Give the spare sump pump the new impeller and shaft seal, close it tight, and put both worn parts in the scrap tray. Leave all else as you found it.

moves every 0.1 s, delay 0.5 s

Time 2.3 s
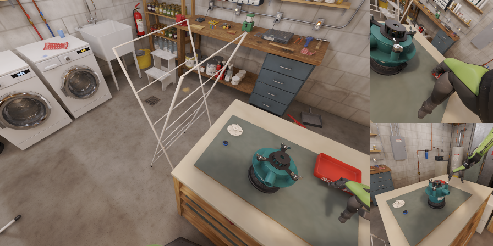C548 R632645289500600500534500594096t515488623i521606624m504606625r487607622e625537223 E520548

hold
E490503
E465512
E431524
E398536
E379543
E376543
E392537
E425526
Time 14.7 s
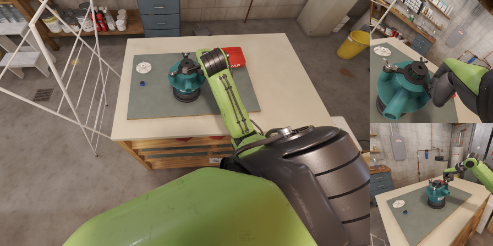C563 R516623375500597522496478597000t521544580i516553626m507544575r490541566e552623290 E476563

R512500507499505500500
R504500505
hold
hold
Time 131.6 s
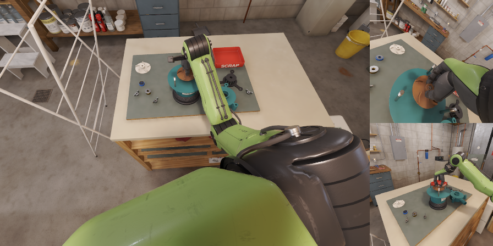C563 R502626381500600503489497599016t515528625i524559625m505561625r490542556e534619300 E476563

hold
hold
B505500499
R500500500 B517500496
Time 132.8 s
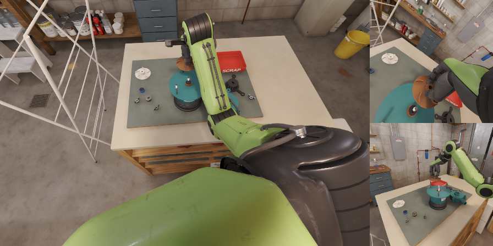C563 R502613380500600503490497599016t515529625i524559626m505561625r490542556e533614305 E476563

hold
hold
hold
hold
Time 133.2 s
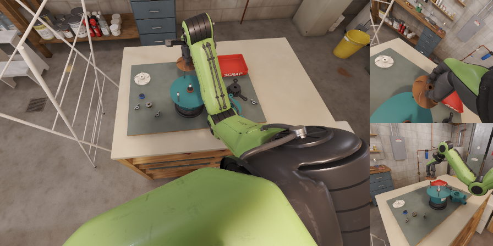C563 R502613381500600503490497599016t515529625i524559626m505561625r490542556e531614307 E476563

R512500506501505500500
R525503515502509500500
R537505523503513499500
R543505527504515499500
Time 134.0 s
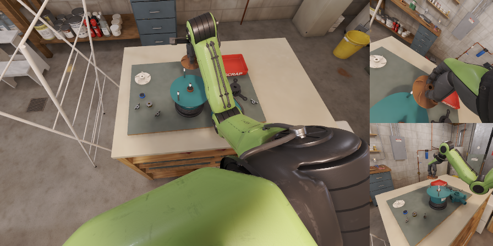C563 R508614385501600505499495600016t515529625i524559626m505561625r490542556e536613308 E476563

R548506529504511499500
R548506528504510499500
R548506528504509499500
R548506528504508499500
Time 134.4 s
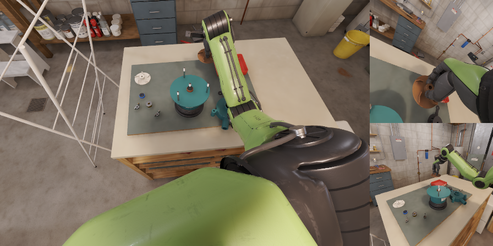C563 R527616397503599510520490597016t515529625i524559626m505561625r490542556e548610311 E476563

R547505528504507499500
R545506526504506499500t502523492i497487495m501491496r500501499
R539505522503504499500
R530503517502502499500
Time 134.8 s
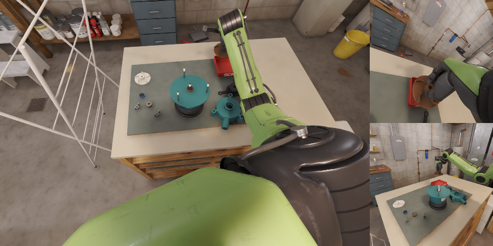C563 R547619409507599515535484592016t515529625i524559626m505561625r490542556e557605314 E476563

R516501509
R506500502501500499500
hold
R500499499
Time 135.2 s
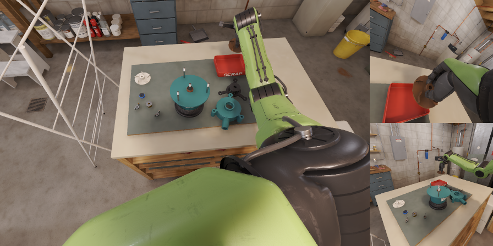C563 R566622421509598519544479587016t514529624i524559626m506561625r490543556e562598318 E476563

hold
hold
R499502500
R499507500e500507500
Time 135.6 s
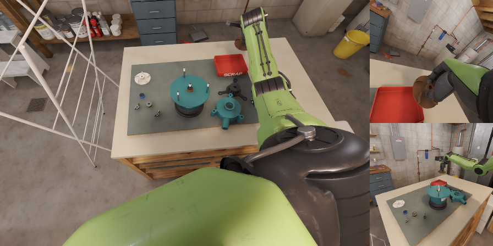C563 R572623425510597520545477587016t514529624i524559626m507562625r490543555e563594320 E476563

R500515500e500515500
R500522500e500521500
R500526500e500523499
R499526500e500523499
R499524500e500522500
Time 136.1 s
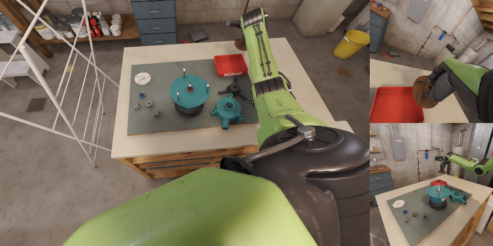C563 R572623425510597520545477587016t514529624i524559626m507562625r490543555e563594320 E476563

R499522500t504523492i498487496m499490496e500522500
R500522500e500522500
R500522500e500522500
R500521500e500522500
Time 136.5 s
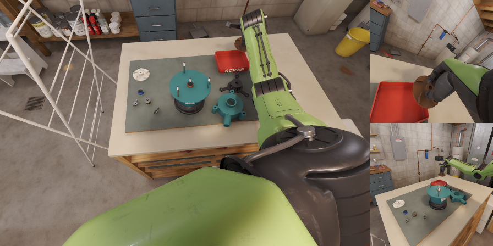C563 R572624424510597520545477587016t514529624i524559626m507562625r490543555e563593320 E476563

R499519500e500522500
R499514500e500519501
R500507500
hold
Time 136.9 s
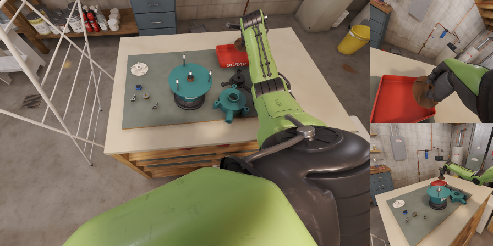C563 R572624425510597520545477587016t515529624i525559626m507562625r490543555e563593320 E476563

hold
hold
hold
R500509499
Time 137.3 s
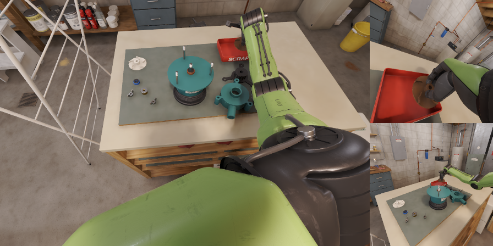C563 R572623425510597520545477587016t515529624i525559626m507562625r490543555e563593320 E476563

R501518499500499500500t505523493i496487495
R501523499
R501523499500499500500
R500518500500499500500
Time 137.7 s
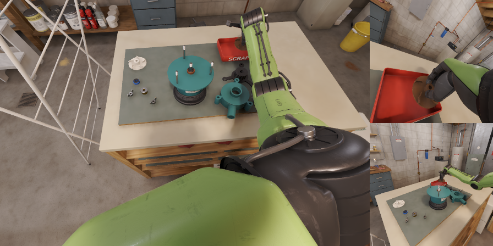C563 R572623425510597520545477587016t515529624i525559626m507562625r490543555e563594320 E476563

R499512500500499500500
hold
hold
hold
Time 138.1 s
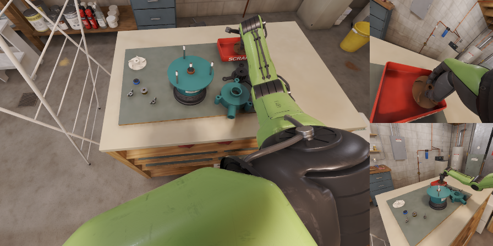C563 R573630424510597520544478587016t516528625i524559626m507561625r490543555e563595319 E476563

R500500500
Rt501518494i498490496m499493497
Rt500506499i499496499m500498499
Rt500499500i500501500m500501500
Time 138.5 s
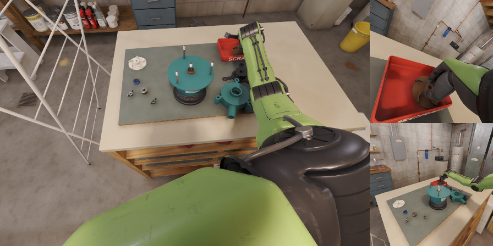C563 R573634424510597520543478588016t516528625i524559626m507561625r490543555e562597319 E476563

Rt501498500i500502500m500502500
R500498500t501497500i500503500m500503500
R500489500500501500500t500496500i500504500m500504500
R500481500500502500500t499495499i500510499m500507500r500498504
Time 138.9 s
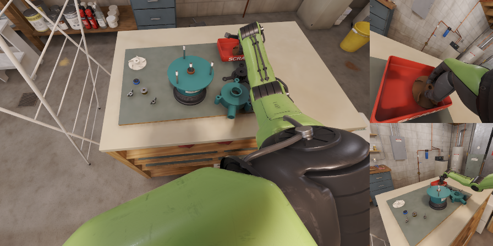C563 R573634424510597520543478588017t516528625i524559626m506561625r490543555e562597319 E476563

R500485499t499498499i500508499r500499505
R500494499t499500500r500500506
Rr500499506
Rt500501500
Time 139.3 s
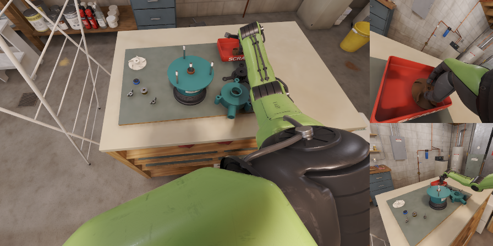C563 R573634424510597520543478588023t516525625i524562626m507564625r490543555e562597319 E476563

Rt500501500r500499503
R499496500i500499500e500497500
R499489500e500490500
R499481500r500500501e500482500
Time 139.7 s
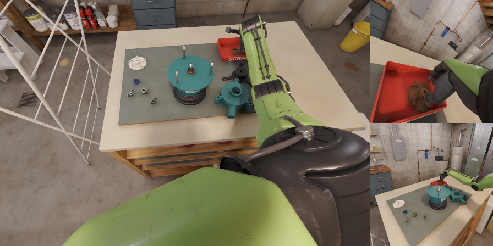C563 R573629424510597520544478587033t515522624i524571625m507570625r490542561e563596319 E476563

R500475499e501478500
R500472499e501476500
R501473500e501476500
R500475500e500477500
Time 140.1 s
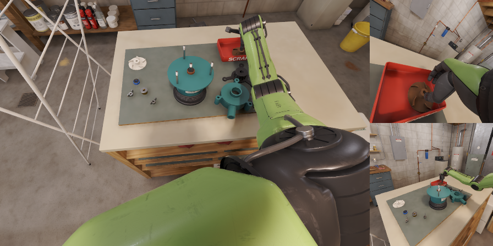C563 R573628424510597520544478587032t515523624i524570625m507570625r490541565e563596319 E476563

R500477500e500478500
R500479500e500479500
R500479500e500479500
R500479500e500479500
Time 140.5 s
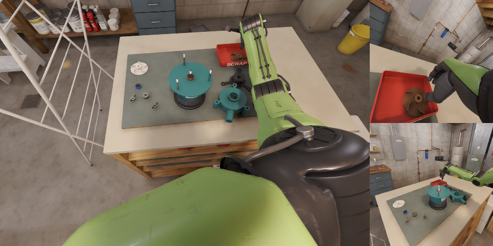C563 R573627424510597520544478587032t515523625i524570625m507570625r490541566e563597320 E476563

R500482500e500480499
R500489499e500485499
hold
hold
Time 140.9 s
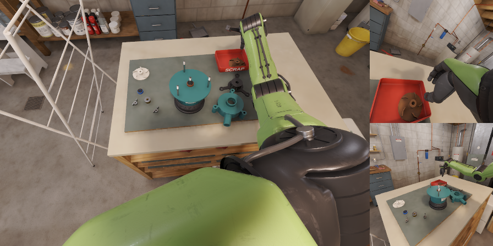C563 R573627424510597520544478587032t515523625i524570625m507570625r490541566e563596320 E476563

hold
hold
hold
R490497491t500493500i500508500m500507500
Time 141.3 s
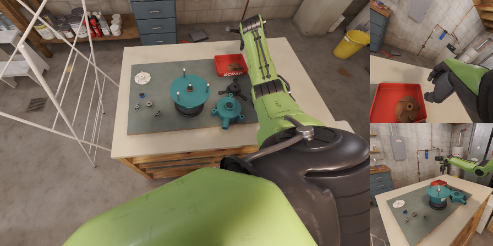C563 R573628424510597520544478587032t515523625i524570625m507570625r490541566e563596320 E476563

R479494481499499500500t500488500i500512500m500512500
R469492472498498500500
R464491468497498501500
R460491465497497501500
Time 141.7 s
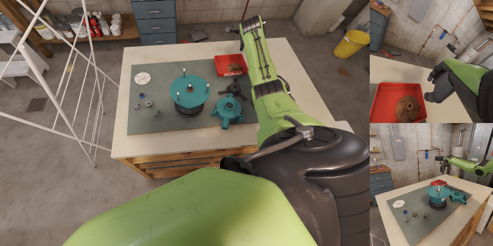C563 R573629424510597520544478587032t515523625i524570625m507570625r490541566e563596319 E476563

R460491464497495501500
R460491464496494501500
R459490464496493501500
R458490464496492501500
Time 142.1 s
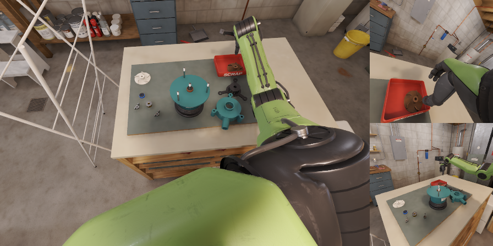C563 R564626416510598519543479588054t515512625i524581625m507582625r490541566e564600315 E476563

R458491464496490501500
R459492464496489501500
R459493464496488501500
R458495463496486501500
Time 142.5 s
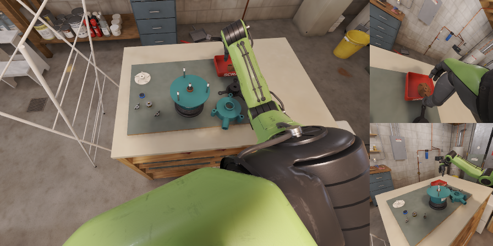C563 R548622400507599515537483591056t515511625i524582625m507582625r490541566e563607308 E476563

R458497464496485501500
R459499464496484501500
R460500465495484501500
R465501470496485501500
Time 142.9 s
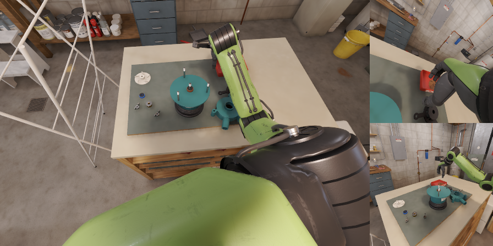C563 R531618385504599512524488596056t515511625i524582625m507582625r490541566e558613304 E476563

R472501477497488501500
R484501486498493501500
R494500495499497500500
hold
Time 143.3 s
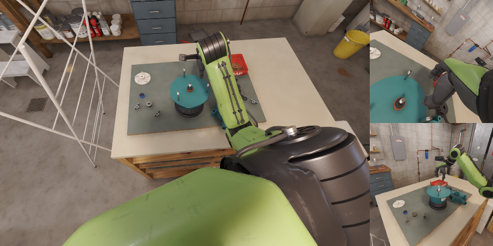C563 R515617370501600507502493600056t515511625i524582625m507582625r490541566e547619298 E476563

hold
R499508501t500506500i500496500m500496500
R499517501i500495500m500495500
R500525500500499500500t500506500i500495500m500495500
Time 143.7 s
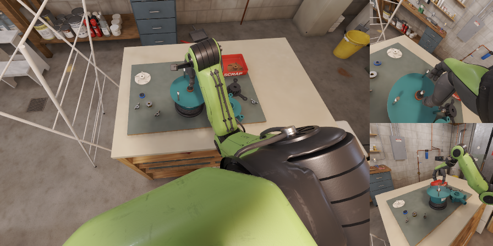C563 R505618362500600504488496599056t515511625i524582625m507582625r490541566e538623294 E476563

R500528500t500504500i500495500m500495500
R500527500500499500500t500504500i500495500m500495500
R500523500500499500500t500504500i500495500m500495500
R499517500t500504500i500495500m500495500
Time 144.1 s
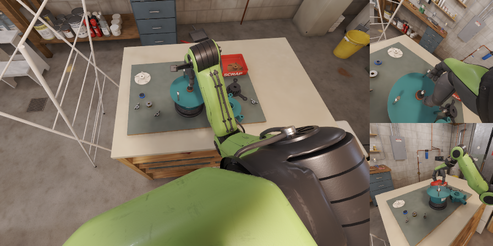C563 R505620362500600503488497599051t515514625i524580625m507580625r490541566e537623293 E476563

R499511500t500504500i500495500m500495500
R500505500t499505500i500495500m500495500
Rt500505500i500495500m500495500
Rt500506500i500495500m500495500
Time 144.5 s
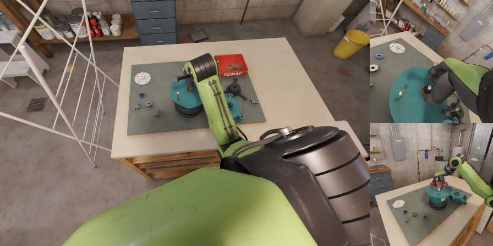C563 R505631362500600503486497599039t515520625i524573625m506574625r490541566e540626286 E476563

Rt500506500i500495500m500495500
Rt500502500i500495500m500499500
Ri500494500
Rt500507498i499499499m500497499
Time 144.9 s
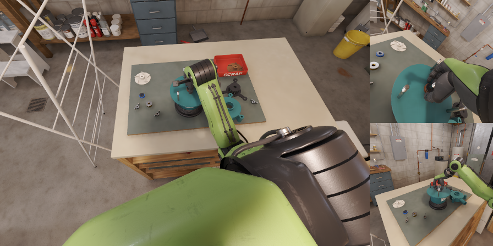C563 R505634362499600503486497599028t515524625i524567625m506567625r490541566e541627284 E476563

Rt500511497i499498498m500495498r500500497
Ri499498499
Rr500500497
Rt501510498r500500497
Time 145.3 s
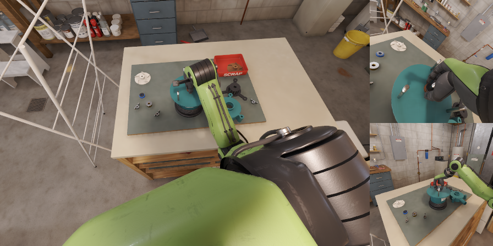C563 R505634362499600503486497599023t515525625i524562626m507565626r490541566e541627284 E476563

Ri499496499
R500500501r500500497
R500493501
R500484501r500501497
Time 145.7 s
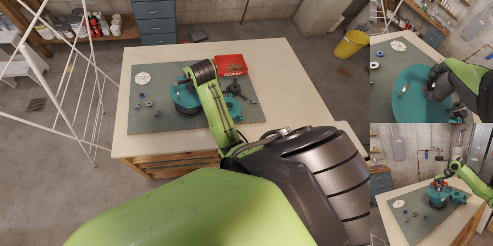C563 R505634362499600503486497599022t515526624i524562625m507564625r490541563e541627284 E476563

R500471501501501500500t500508499i500498499m499497499
R500462500501502500500r500501499
R500459500500502500500t500509498i499497499m500496499
R500464501t500510498
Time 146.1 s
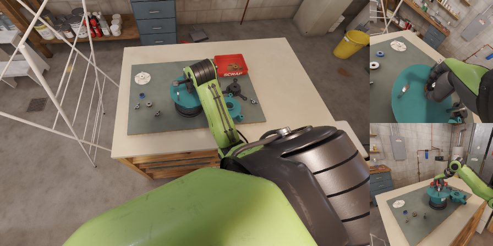C563 R505634362500600503486497599021t515526625i524562626m507564625r490541560e541627284 E476563

R500477501500501500500t500507498m500496499
Rr500500501
hold
Ri500497499
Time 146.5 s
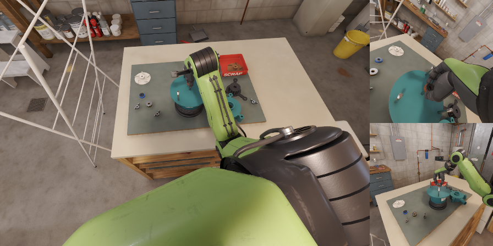C563 R505622362499600504487496599022t515526625i524562625m506564625r490542558e539625289 E476563

hold
hold
hold
R500500499
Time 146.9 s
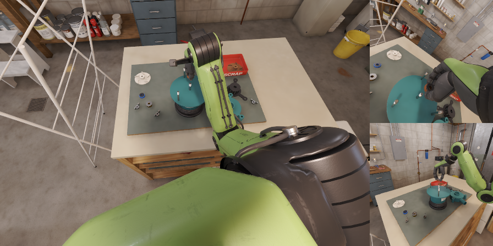C563 R505614362499600504489496599022t515526625i523562625m506564626r490542558e536621296 E476563

hold
hold
hold
B502500502
B506500506
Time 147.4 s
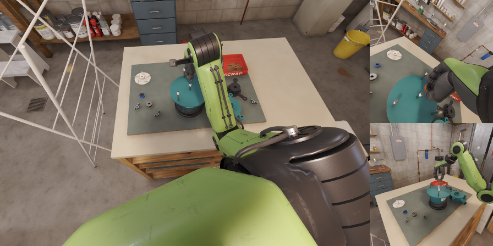C563 R505614362499600504489496599022t515526624i524562625m506564626r490542559e536621296 E476563

B509500508
B506500506
R499501501
hold
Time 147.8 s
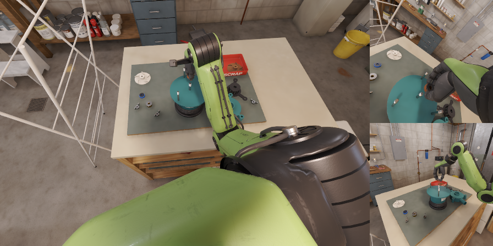C563 R505614362499600504488496599022t515526624i524562625m506564626r490542559e536621296 E476563

R502498497500500500500
hold
hold
R499501501
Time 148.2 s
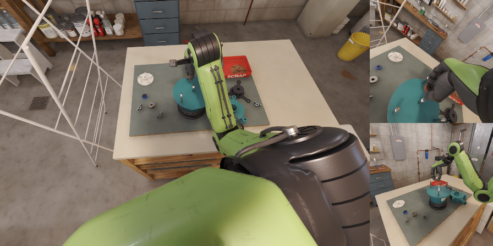C563 R505614361500600503488496599022t515526624i524562625m506564626r490542559e537621295 E476563

hold
hold
hold
hold
